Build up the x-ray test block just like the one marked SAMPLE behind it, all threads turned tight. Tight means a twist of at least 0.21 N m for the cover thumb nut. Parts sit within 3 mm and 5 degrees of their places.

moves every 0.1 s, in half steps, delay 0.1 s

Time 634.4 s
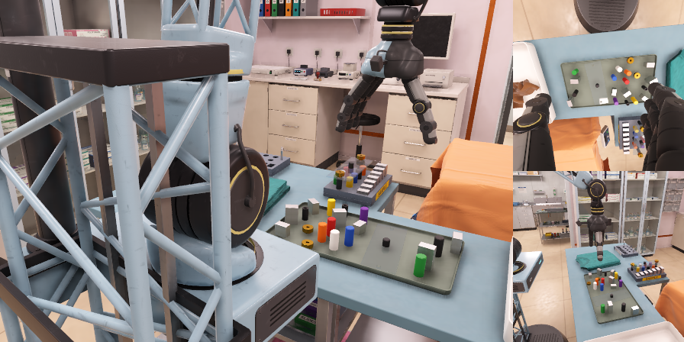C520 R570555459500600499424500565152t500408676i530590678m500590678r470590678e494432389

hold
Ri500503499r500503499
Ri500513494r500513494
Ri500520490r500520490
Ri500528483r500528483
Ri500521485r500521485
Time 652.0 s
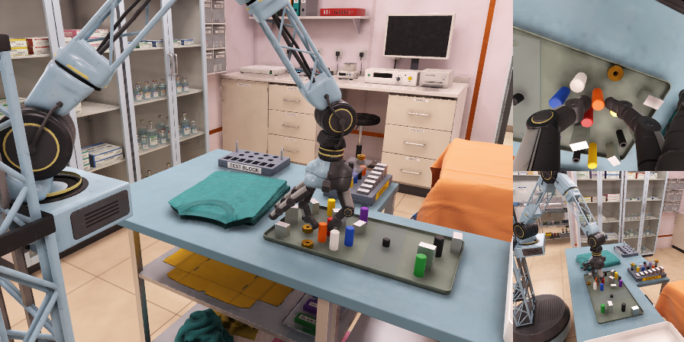C520 R543624481495600501404495528020t500477675i530625657m500520678r470625657e474464467

R500496500t500504499i500498502m500493497r500498502
R498474502t500509497i500493506m500484494r500493506
R498446511500502500500t500513495m500478491
R492424540500504500500i500492506m500480492r500492506
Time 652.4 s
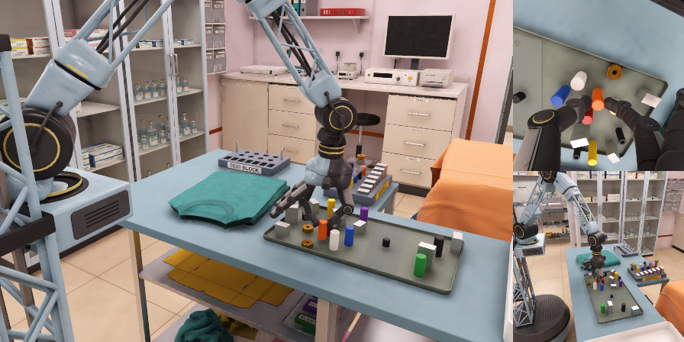C520 R543621481495600501404495528017t500478675i530621660m500518677r470621660e473463467

R484422576500506500500t500514495i500492506m500480492r500492506
R478446609498506500500i500492506r500492506
R474474626498508500500i500492505r500492505
R476494636500508500500t500513495i500492505r500492505
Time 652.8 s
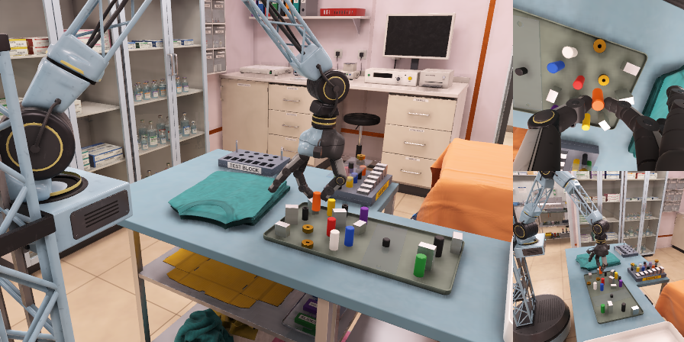C520 R540608498496600501405496532016t500478675i530612667m500518677r470612667e463457471

R474500638500506502500i500492505r500492505e485516567
R472500636502506500500i500492505r500492505e485520569
R474500636502506500500i500493504r500493504e485522567
R474500636502506500500
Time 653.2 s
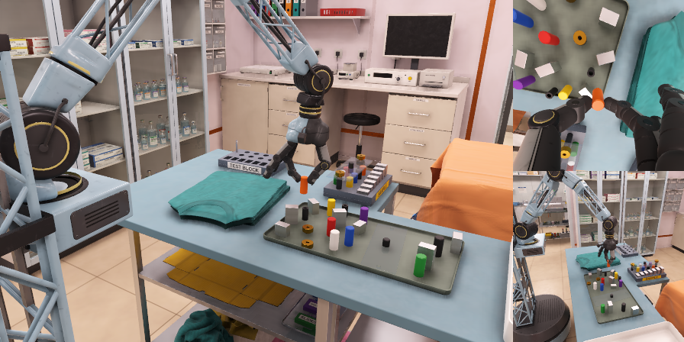C520 R534607529496600501407496537016t500478675i530601674m500518677r470601674e459461488

R474500636500506500500
R474500636500508500500
R474498636502508500500i500498501r500498501
R476498634502506500500
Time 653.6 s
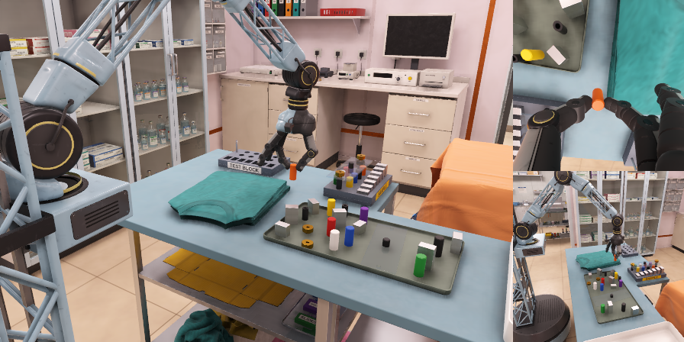C520 R530607553496600501409496542016t500478675i530599675m500518677r470599675e457466498

R474500634502506500500
R474502636502506500500e485546571
R474500636502506500500
R474498636500506500500
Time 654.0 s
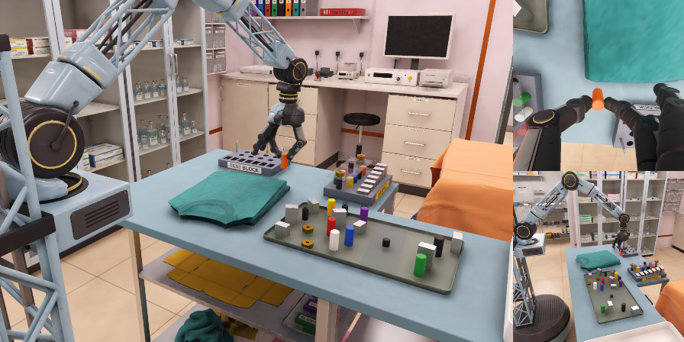C520 R524607581496600502411496545016t500478675i530597676m500518677r470597676e455474512

R474500636502508500500
R476500636502508500500
R475502632502506500500
R477510619502506500500
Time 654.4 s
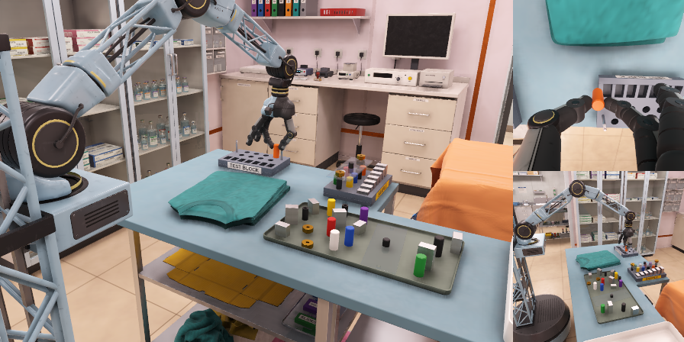C520 R519607608496600501414496550016t500478675i530597676m500518677r470597676e453487526

R480520601
R489530567502504500500
R496532535
R500522512
